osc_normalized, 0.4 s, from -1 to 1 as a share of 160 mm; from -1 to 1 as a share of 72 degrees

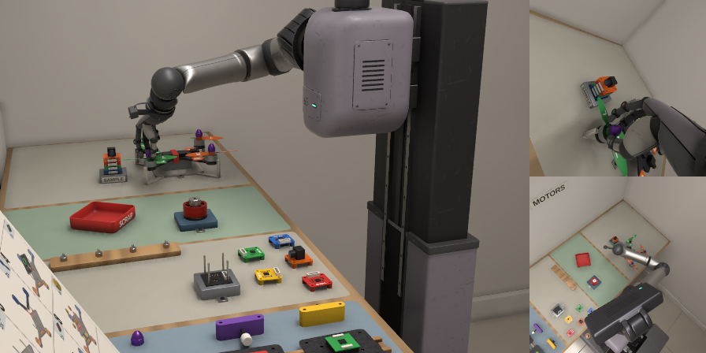R 362 -429 72, 0 3 -100, 28 -96 -3, 14, tips 7 27 102, 24 54 105, 2 54 105, -8 35 48. Base. Camera 571 1147 523, -28 -91 -31, -95 30 -1

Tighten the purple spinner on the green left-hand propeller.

[-0.004, -0.001, 0.008, -0.003, 0.001, 0.225, 0.66, -0.007, -0.002, 0.007, -0.006, -0.005, -0.006, 0.000, 0.000, 0.000, 0.000, 0.000, 0.000, 0.000, 0.000, 0.000]
